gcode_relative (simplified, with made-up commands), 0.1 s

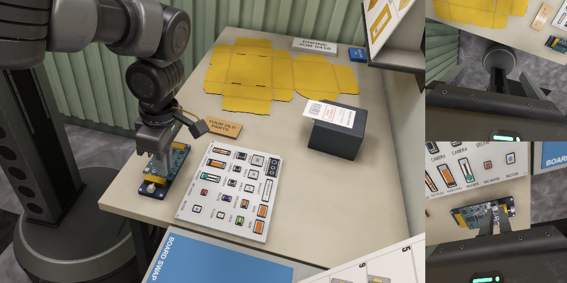R 456 -262 52, 1 0 -100, -8 -100 0, 13. L 362 136 308, 0 0 -100, 0 -100 0, 110. Base. Camera 637 -710 530, -14 75 -65, 98 21 4

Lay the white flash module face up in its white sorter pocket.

T1 G91 G1 X-10.6 Y1.3 Z-1.7
